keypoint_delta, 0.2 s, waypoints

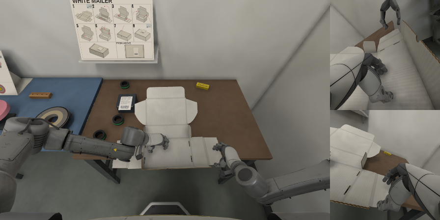R 258 719 271, -23 95 22, 20 -17 96, 59, tips 12 13 134, 25 88 136, 7 89 135, -11 89 132. L -39 762 328, 1 100 1, -93 1 -38, 61, tips 12 -11 133, 25 -87 135, 6 -88 135, -11 -89 131. Base. Head 0 52. Camera 780, 0 78 62, 100 0 0

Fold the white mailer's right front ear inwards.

R494500485507504501515500508t500500500i500501499m500499500 L497511500507500501498498498t500497501i500499500m500501501 E500500
